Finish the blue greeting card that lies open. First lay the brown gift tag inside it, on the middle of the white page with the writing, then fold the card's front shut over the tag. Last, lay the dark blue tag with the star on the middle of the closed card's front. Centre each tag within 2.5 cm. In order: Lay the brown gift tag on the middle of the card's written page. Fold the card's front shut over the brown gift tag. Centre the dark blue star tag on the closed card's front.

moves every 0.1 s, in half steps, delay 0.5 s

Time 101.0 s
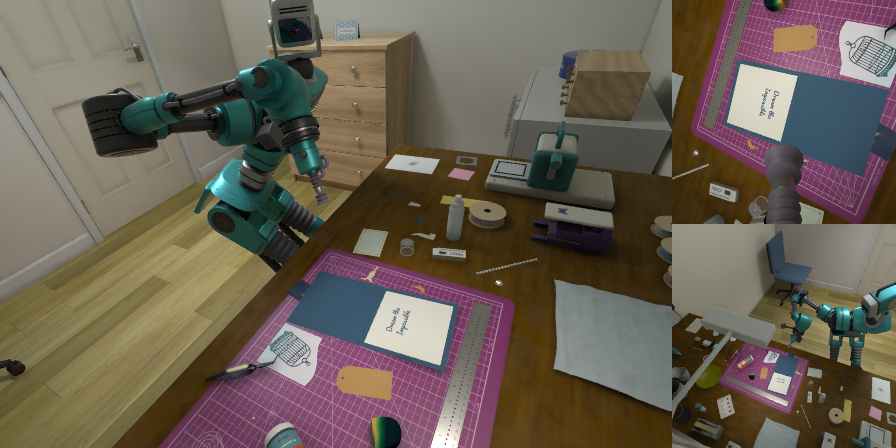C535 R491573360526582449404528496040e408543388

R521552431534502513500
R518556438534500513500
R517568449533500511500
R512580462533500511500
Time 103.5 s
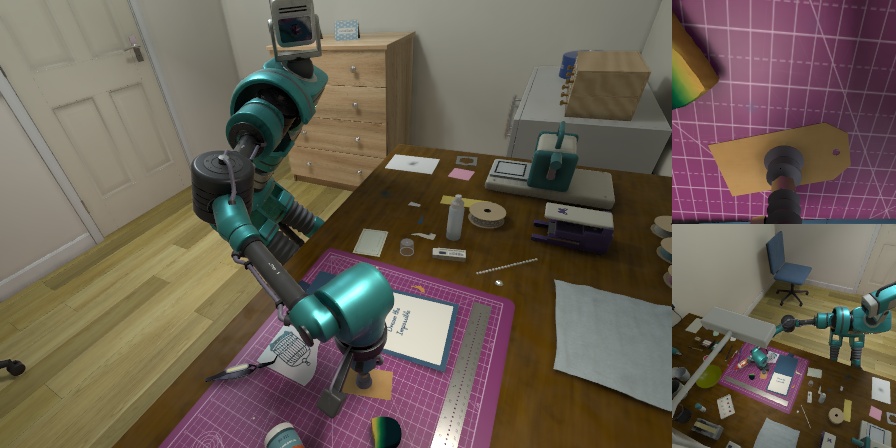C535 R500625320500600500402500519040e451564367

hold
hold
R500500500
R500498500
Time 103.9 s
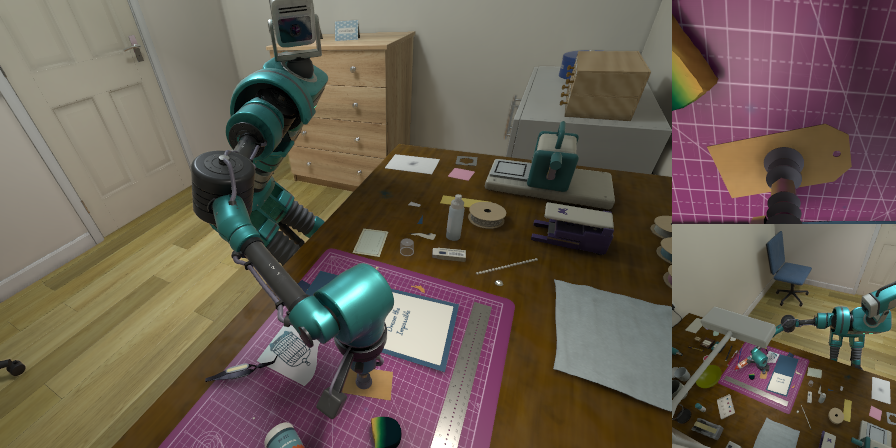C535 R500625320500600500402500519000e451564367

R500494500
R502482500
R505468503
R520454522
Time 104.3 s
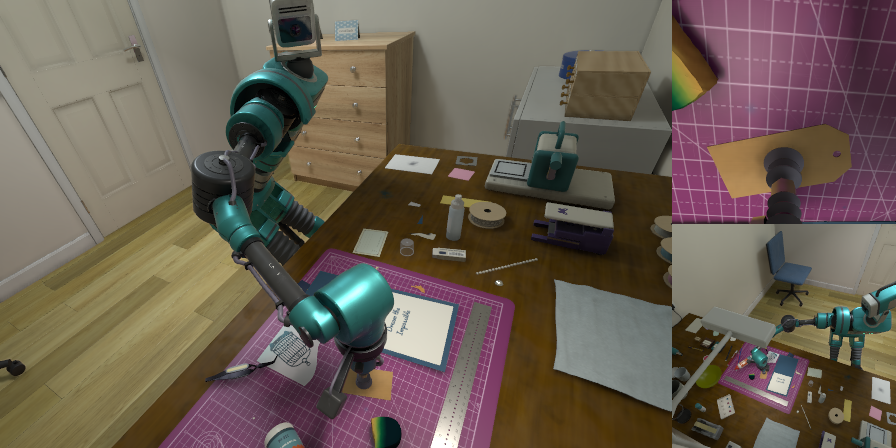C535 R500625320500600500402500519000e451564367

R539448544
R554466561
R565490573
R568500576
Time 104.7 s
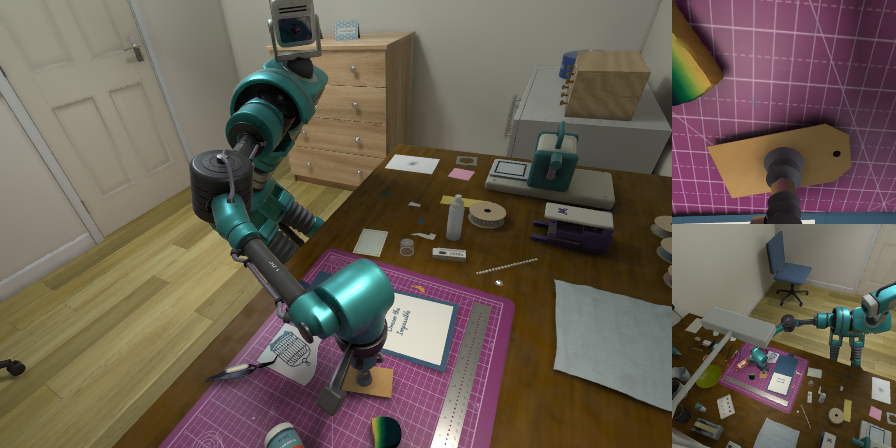C535 R501622320500600500402500519000e451563367

R562504572
R543512549
R523520525
R508516508
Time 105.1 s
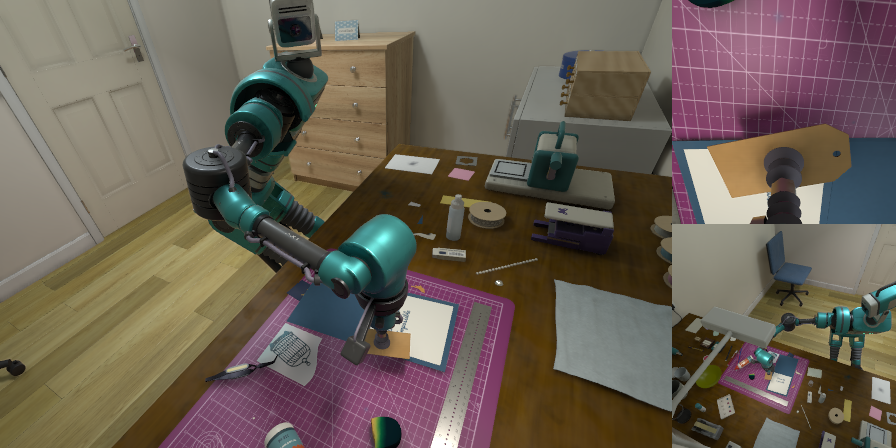C535 R510614330500600500402500519000e450562367

R502506501
hold
hold
R498512500
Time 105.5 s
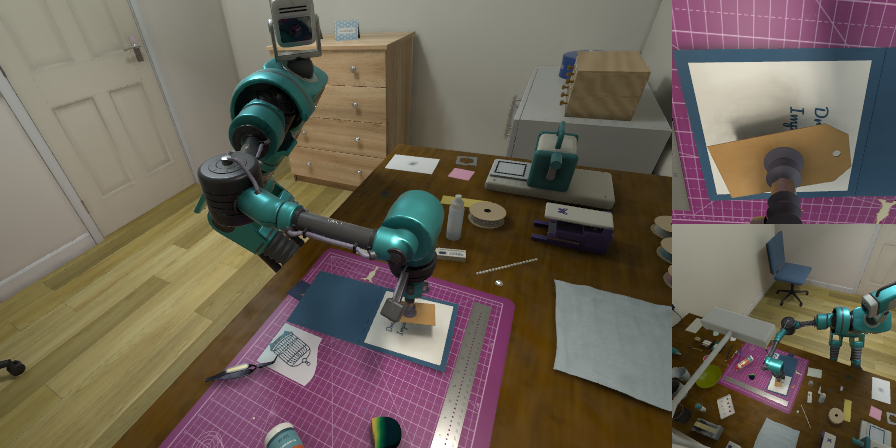C535 R521616343500600500402500519000e455565367

R496526501
R496532501
R498530500
R500520500
R500510500500500500530
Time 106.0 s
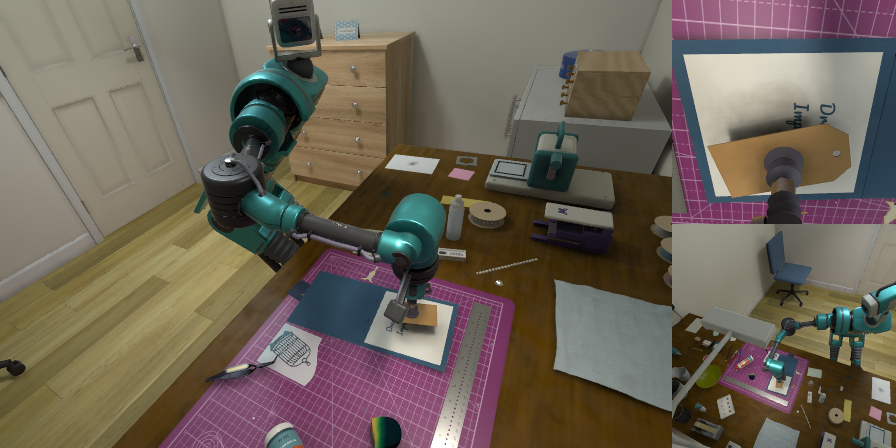C535 R522617344500600500402500519000e456565367

hold
hold
hold
hold
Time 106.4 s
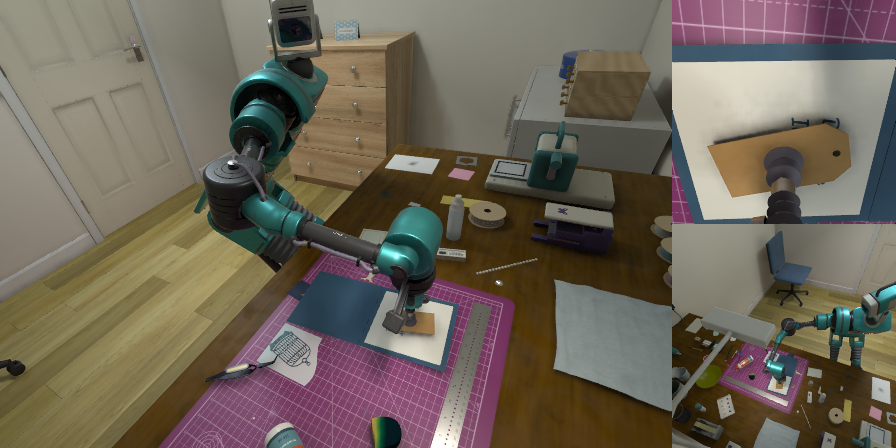C535 R521623344500600500402500519000e456566367

hold
R499484502
R491468506
R460468524
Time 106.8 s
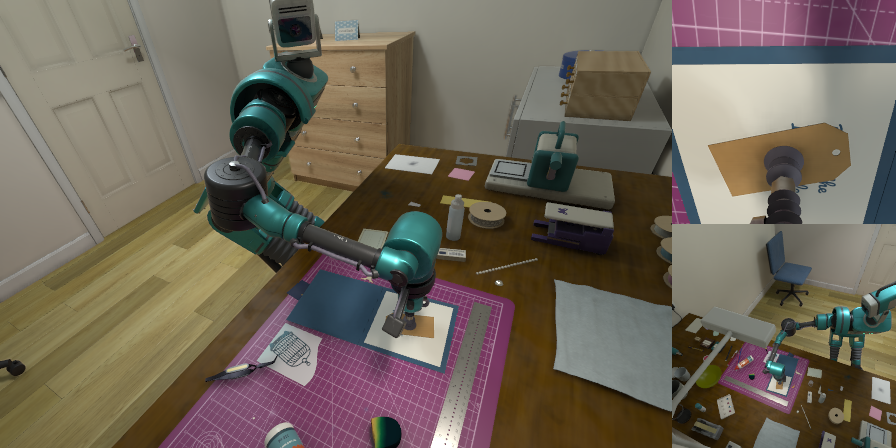C535 R521625344500600500402500519040e456567367

R430480543e425450505
R412492554e413448515
R412502554e419450521
R439522537
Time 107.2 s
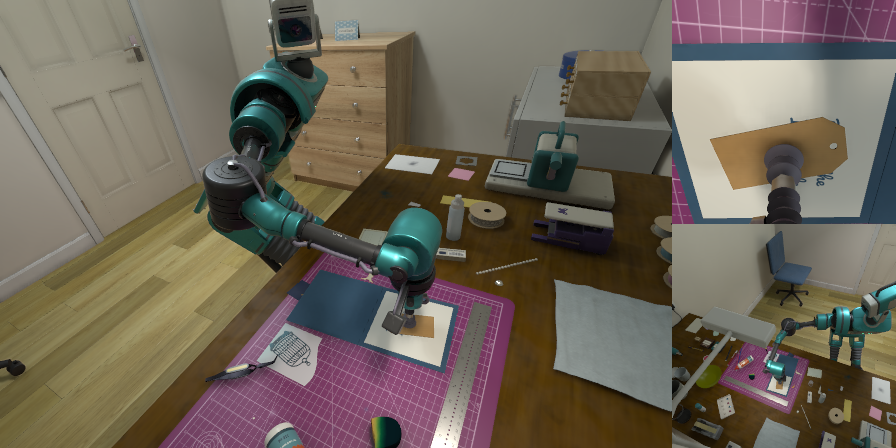C535 R521623344500600500402500519040e456566367

R470536520
R489530507
R497520503
hold
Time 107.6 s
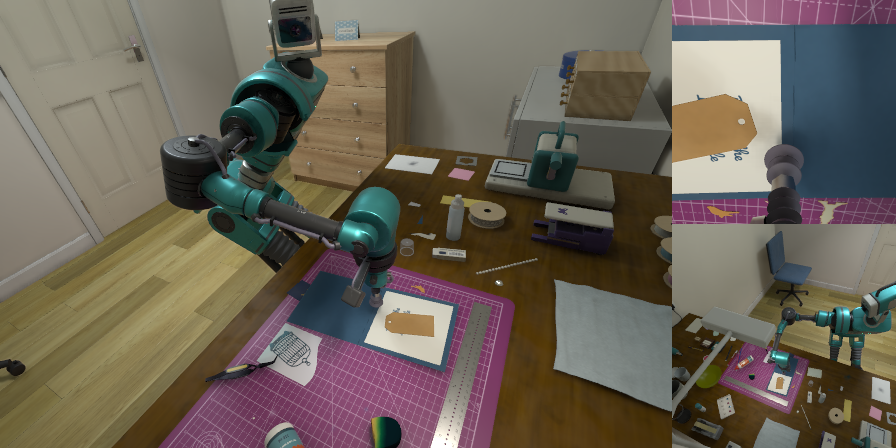C535 R506618354500600499402500519040e442557368

hold
R500502500500500500460
hold
hold
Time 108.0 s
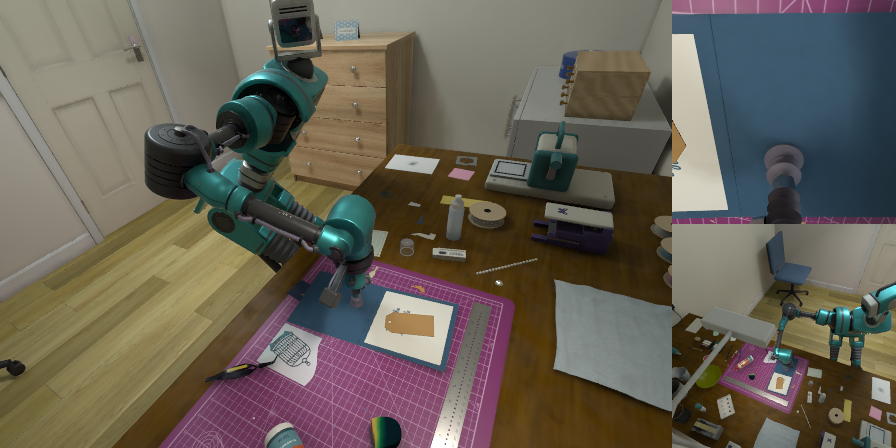C535 R500624358500600500402500520040e436553370

hold
hold
hold
hold
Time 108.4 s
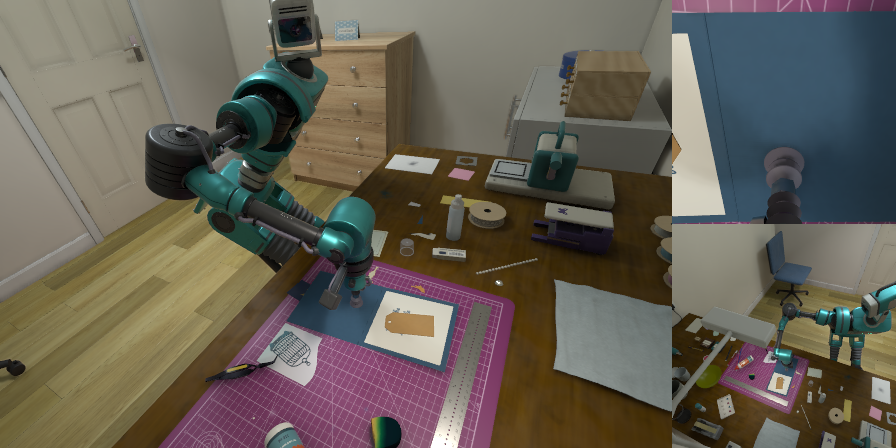C535 R500625358500600500402500520040e436553370

R500498500
R500496500
R494496501
R487498505
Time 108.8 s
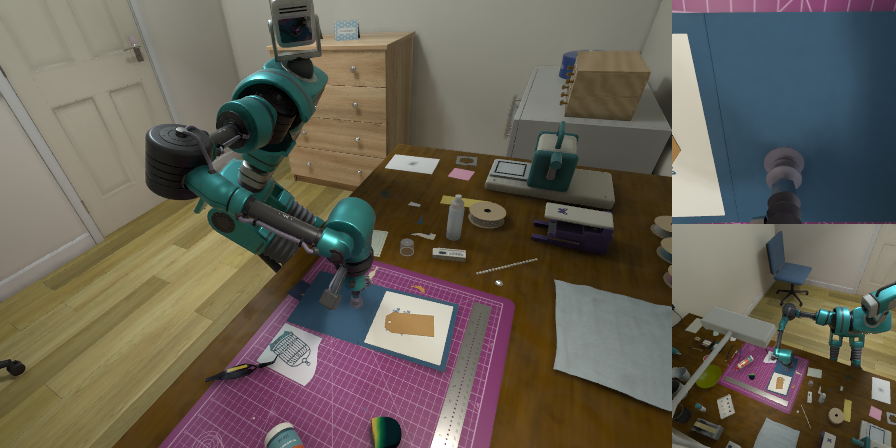C535 R500625358500600500402500520000e436553370

R476498512
R468498514
R472502513
R480504509500500500530
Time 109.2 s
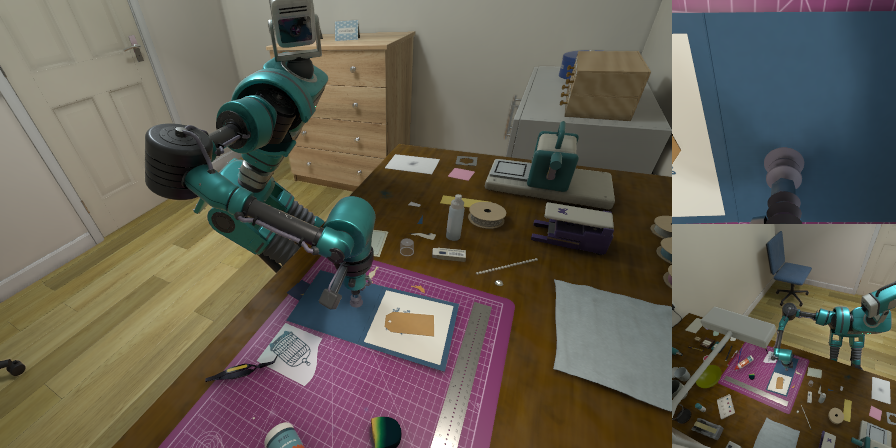C535 R499625358500600500402500520000e436553370

R489502505
hold
hold
hold
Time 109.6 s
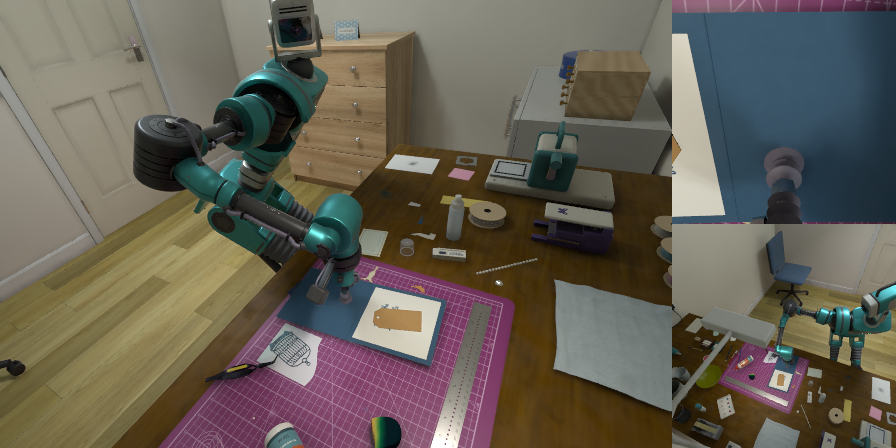C535 R494624360500600500402500520000e432550372

hold
hold
R500498500
R500492500
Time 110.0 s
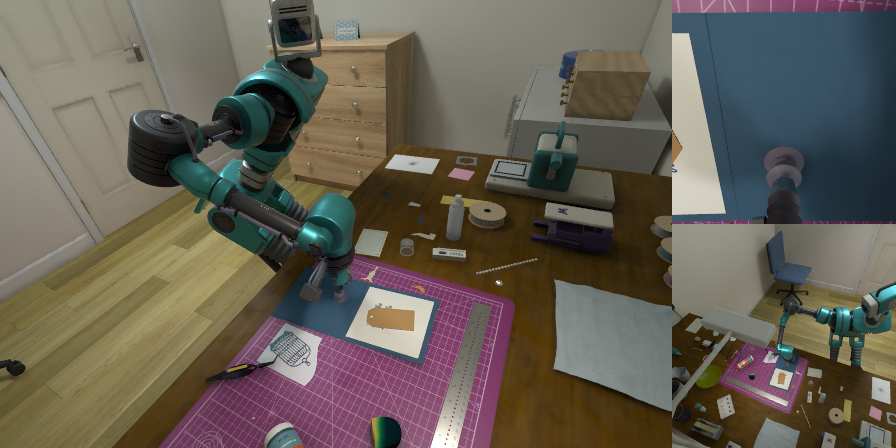C535 R492625361500600500402500520040e430548373

R498482500
R495474505
R475472523
R452476542e454472530
R439486556e445468538
R432498561e447466544
R432504561e449468547
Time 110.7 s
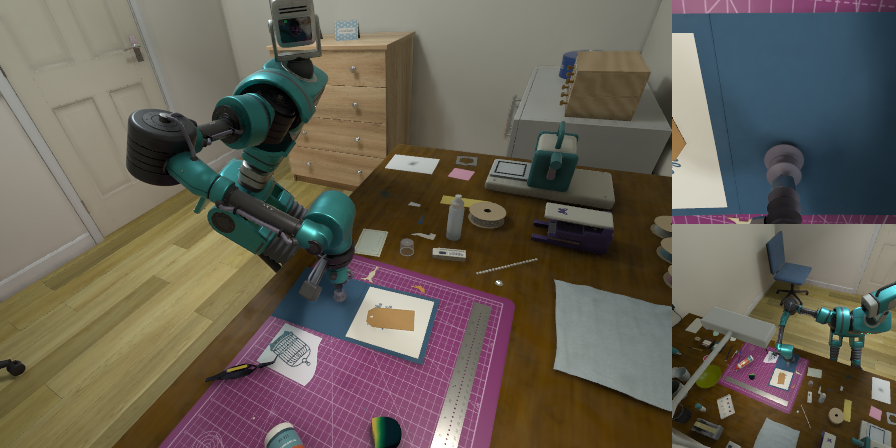C535 R492623361500600500402500520040e430548374

R437504556
R454502540
R471502525
R486502511
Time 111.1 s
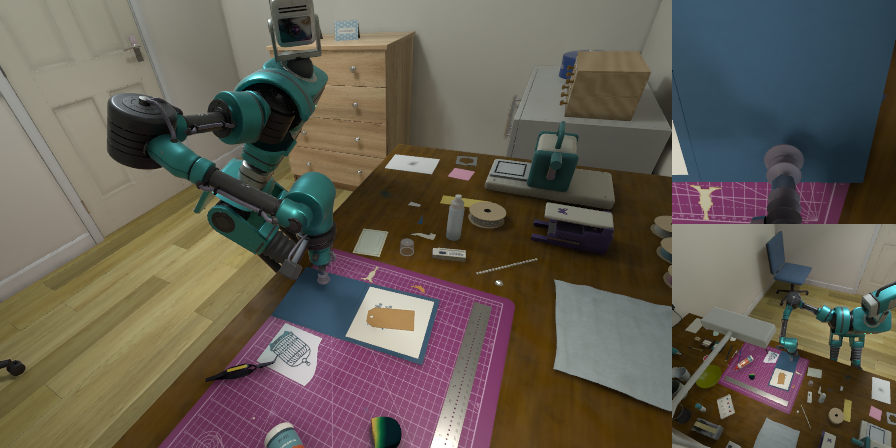C535 R483618369500600499402500520040e421542380

R497500503
hold
hold
R499510496
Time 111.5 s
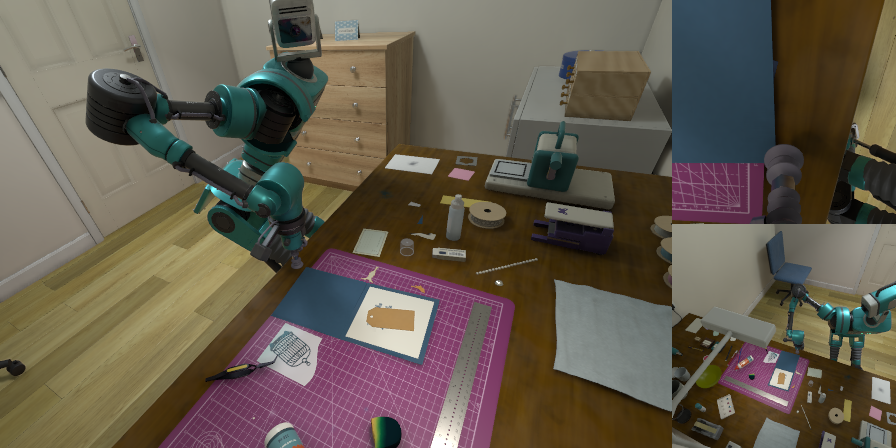C535 R470619381500600499402500520040e411535389

R499522494
R499528496
R501526498
R504518499
R507510496
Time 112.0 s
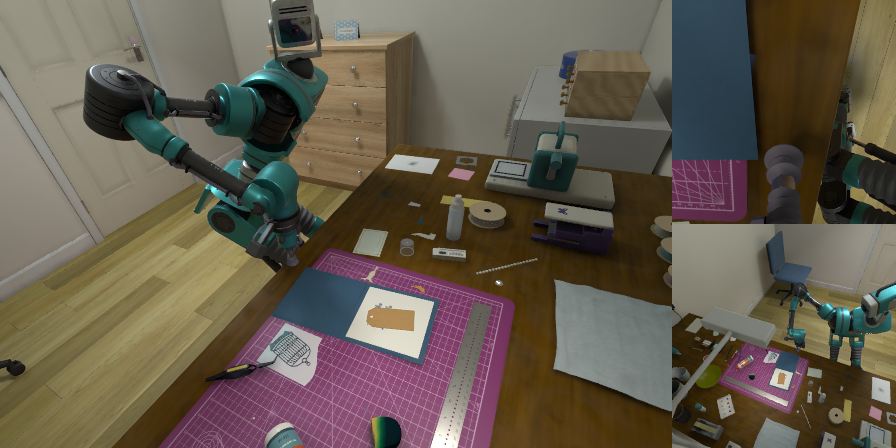C535 R468619383500600500402500520040e410534391

R511504495
R513500493500498498500
R509498496496498493500e489506505
R506490499492500483500
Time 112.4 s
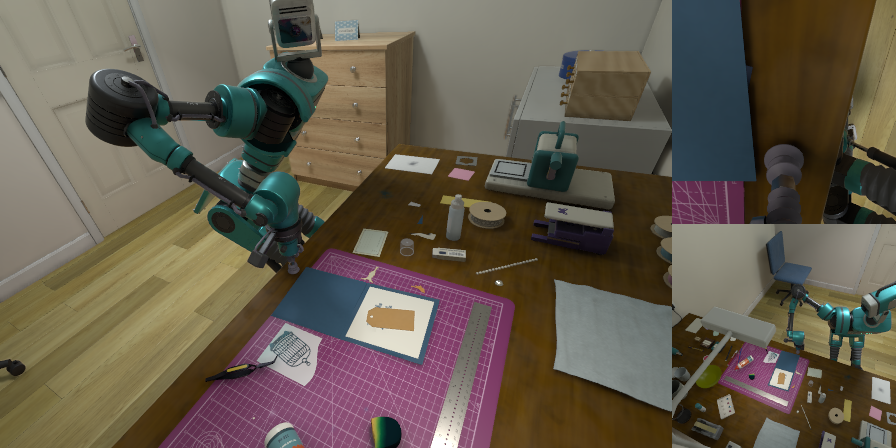C535 R468624382500600500402500520040e412536388

R506472499491500478500
R507452496490500474500
R515440492486500468500
R524436490483500465500
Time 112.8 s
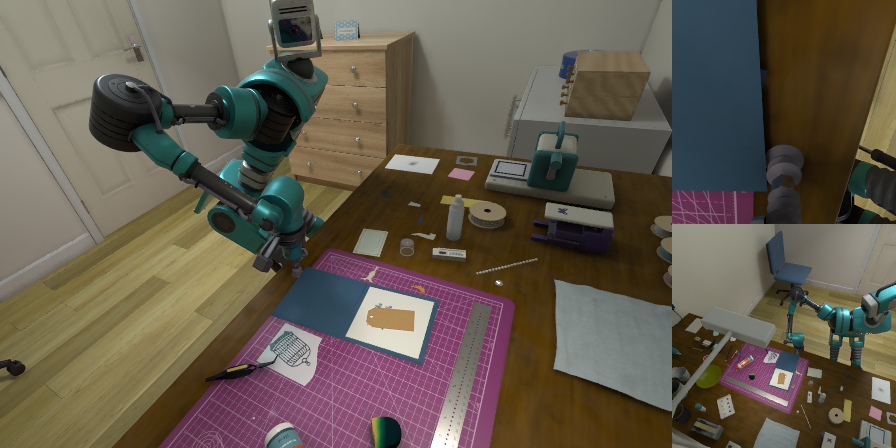C535 R470625381500600500402500519040e414537386

R532440486483500465500e458514547
R537444483486500466500e467526533
R542450480486500466500
R548456478483500465500
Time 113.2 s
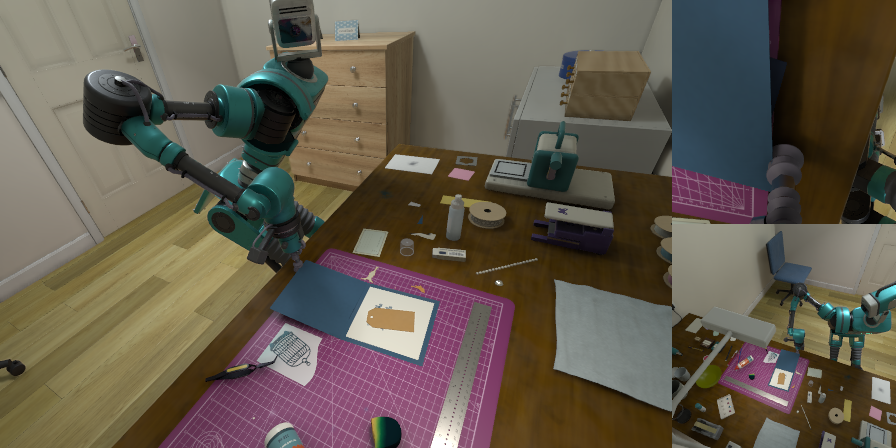C535 R472619380516598493403517518040e407536393

R550464478483500465500
R550472478485500464500
R550480476485500464500
R548486478483500465500e502544481
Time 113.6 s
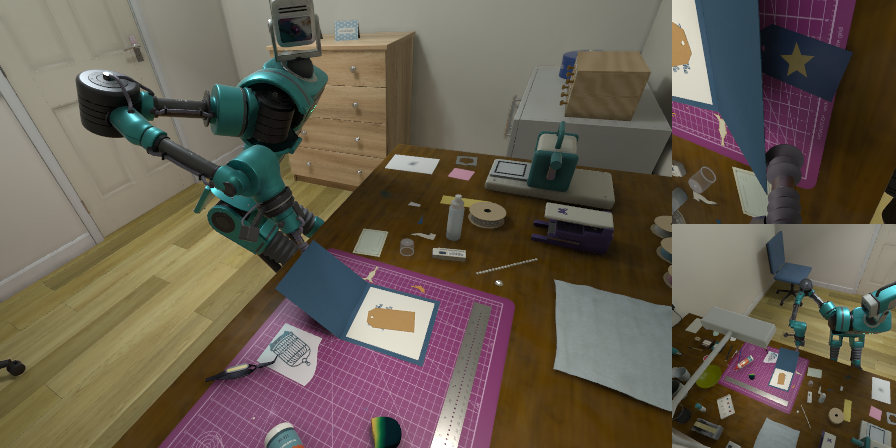C535 R478606377541589481411543515040e398538404

R544490479483500465500e502554481
R539494483484500467500
R535498483484500467500
R530498487485500464500
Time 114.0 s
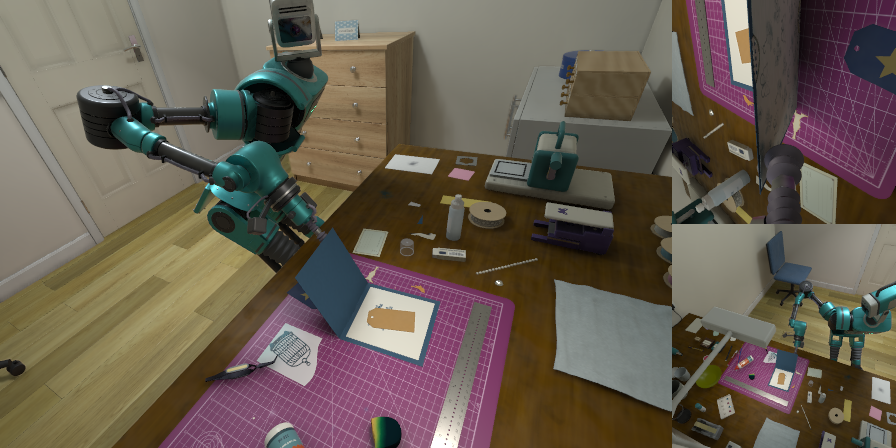C535 R489598372562573472426567508040e396544403

R524500490485500464500
R519502491484500467500
R511502493485500471500
R505502497488502476500
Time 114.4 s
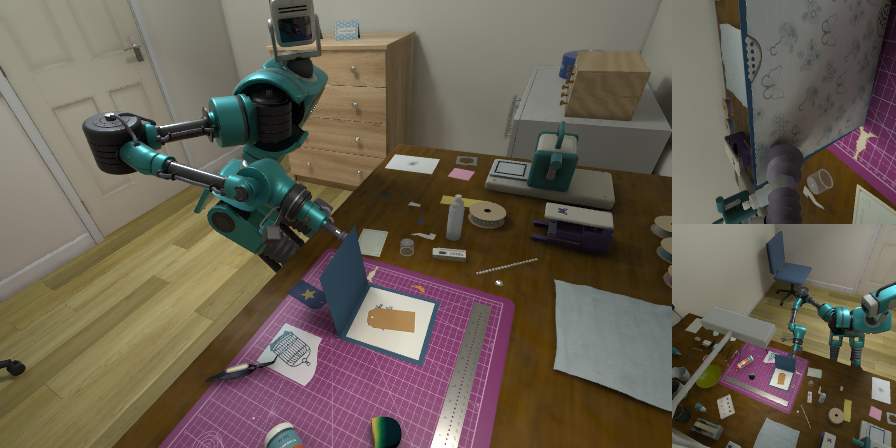C535 R499595368579550464446584499040e397555399

R504500499495500487500
R502500500499500496500
hold
R498500500500500500460
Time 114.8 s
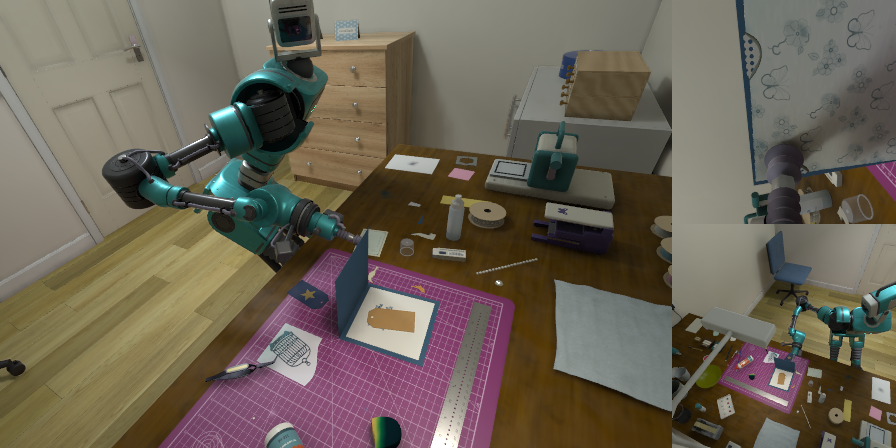C535 R505595365589523460470595488040e397575401

hold
hold
hold
hold
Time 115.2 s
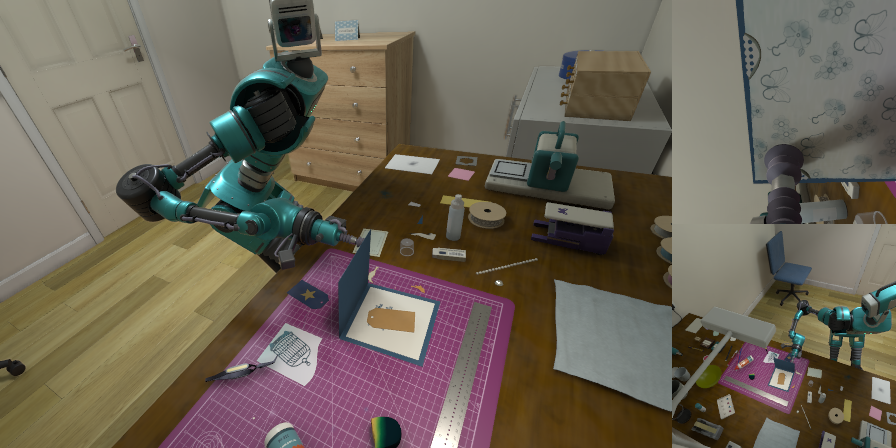C535 R506595365591510459481597483040e397583403

hold
hold
hold
R506500499501500504500
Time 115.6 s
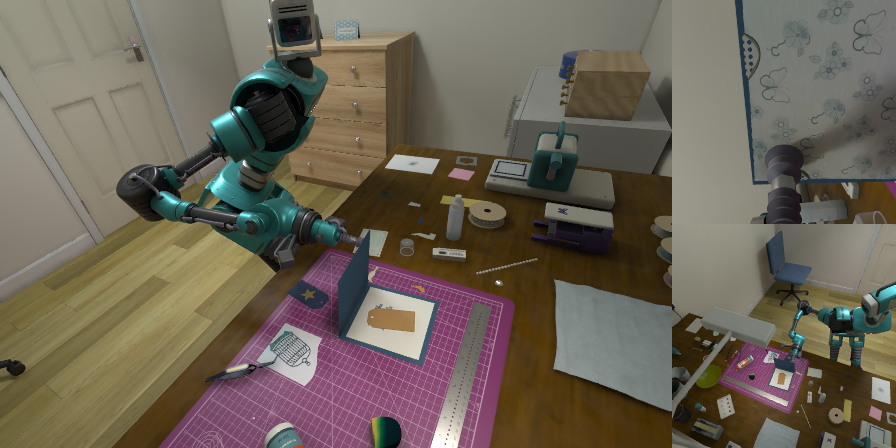C535 R506596365591510459481597483000e397583404

R511502495504500509500
R519502491508500517500
R526504488509500522500
R531506484510500524500
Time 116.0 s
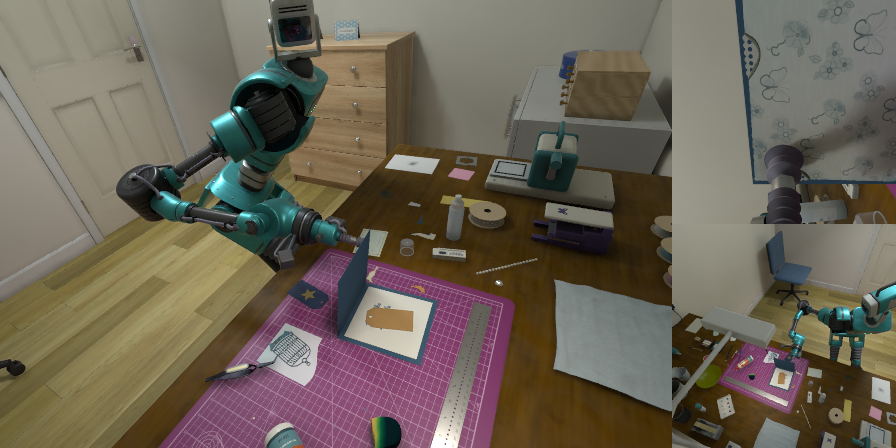C535 R506596365591510459481597483000e397583403

R531508484512500524500e535472449
R530508487512500524500e537466450
R530510487510500526500
R530512487510502526500
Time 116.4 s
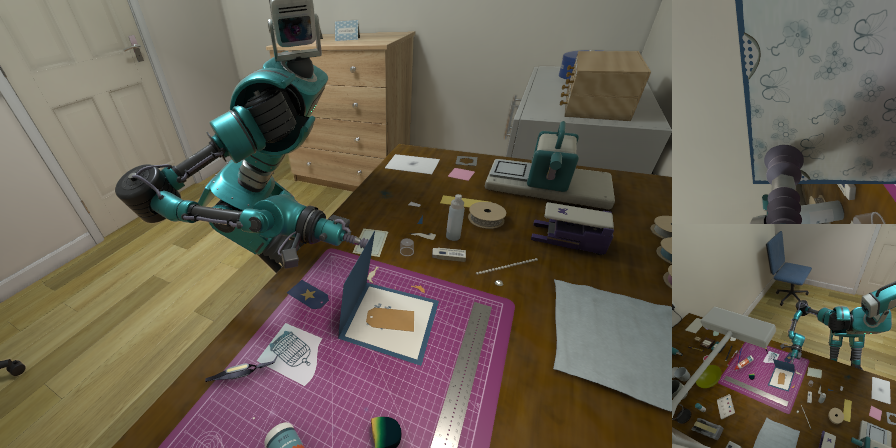C535 R508596364590518459474596486000e399581400

R528514487512502526500
R526514488512500524500
R528516487510500524500
R528516487510500526500
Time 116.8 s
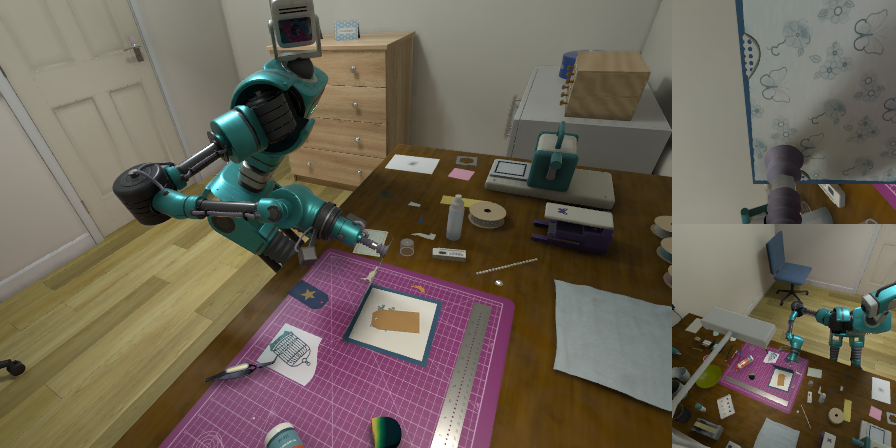C535 R515597361585537462457590494000e407575389

R526518488512500526500
R524518490512500524500
R522520491510500524500
R522522491510500526500
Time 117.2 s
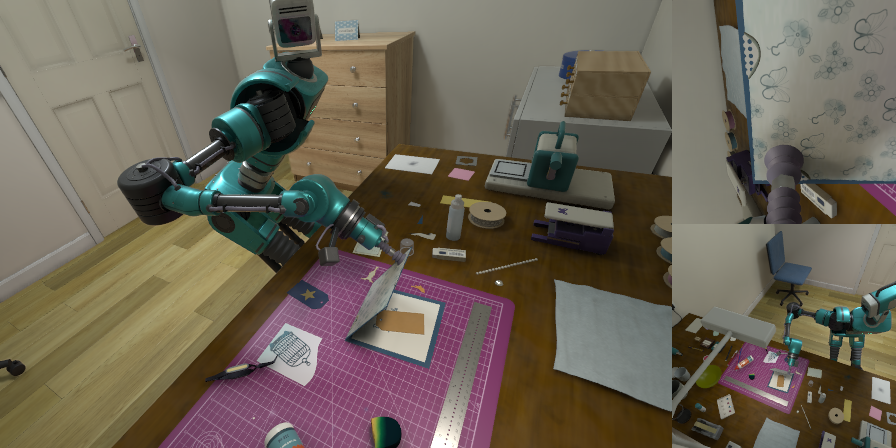C535 R521600358575556466440580502000e417569379

R522522491512500526500
R520522491512500524500
R519524491510500524500
R517524492510500526500
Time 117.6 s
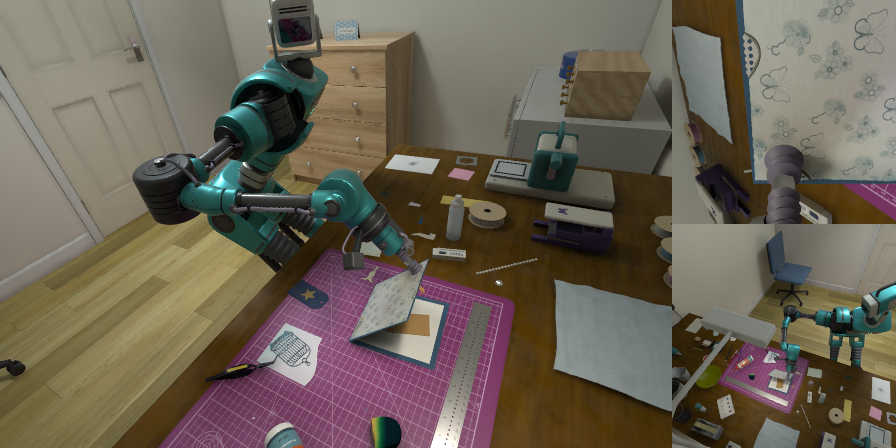C535 R527604355563573472426567508000e428566373

R515526492510500526500
R513526493512500524500
R511526495512500524500
R509526496510500524500
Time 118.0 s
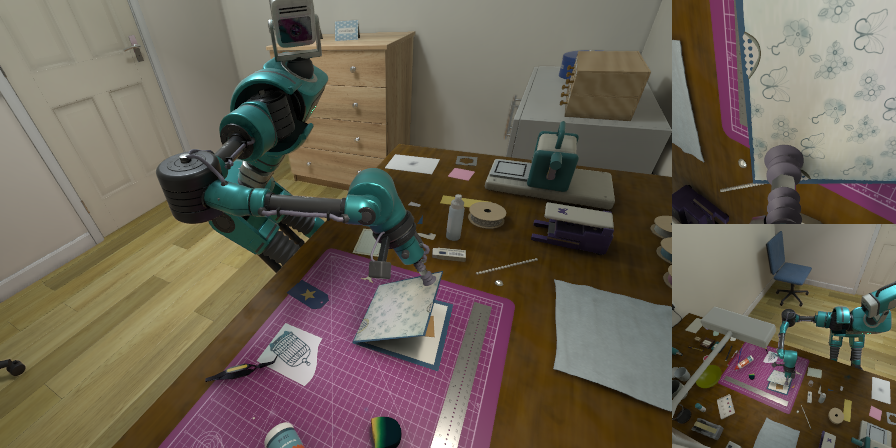C535 R532609353547585479415551513000e441563369

R507526496510500524500
R506526499509502522500
R504522499509500520500
R502518500508500515500
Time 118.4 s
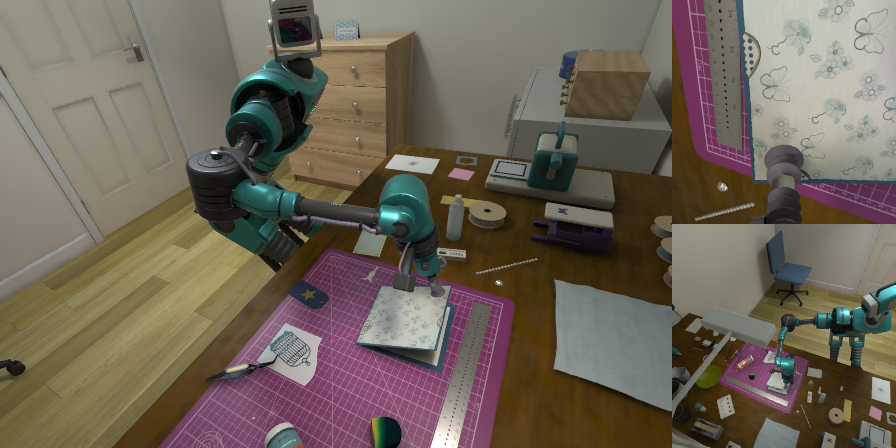C535 R535615351530595487407532517000e453562367

R502512500504500509530
R500506500501500506500
hold
hold
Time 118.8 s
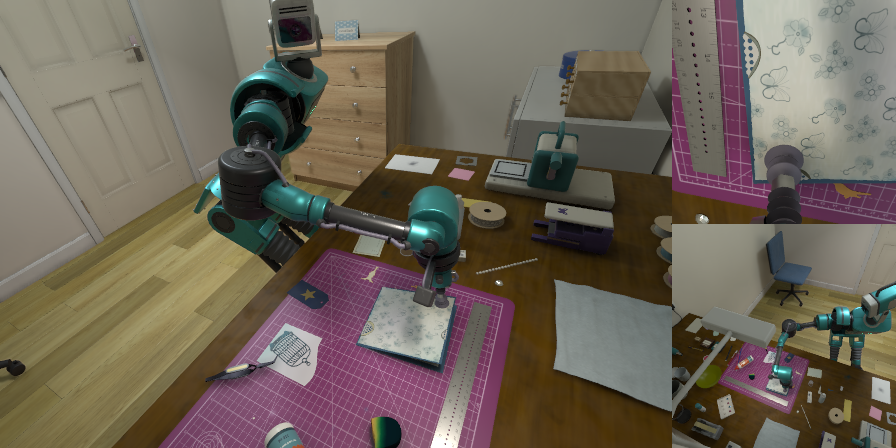C535 R537621351512599495403513519000e464562367

hold
hold
hold
hold
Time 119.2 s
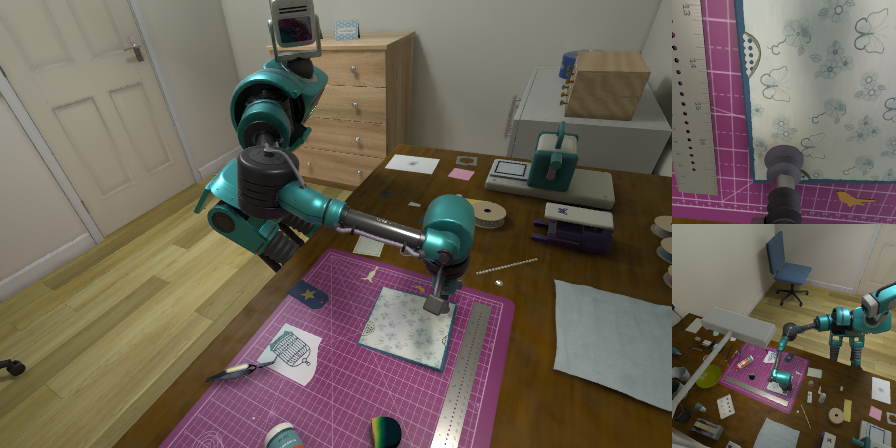C535 R537624351503600499402503519000e469563367

R500486498
R496470499500500502500
R482450504501500504500
R461440509503500505500
R436456515
R416484520
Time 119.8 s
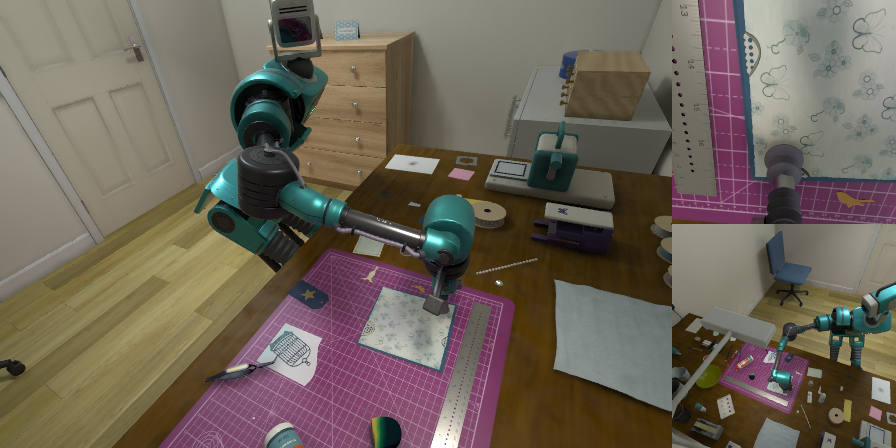C535 R537623351503600498402503519040e469563367

R407496524
R405502525
R405502523
R405504523
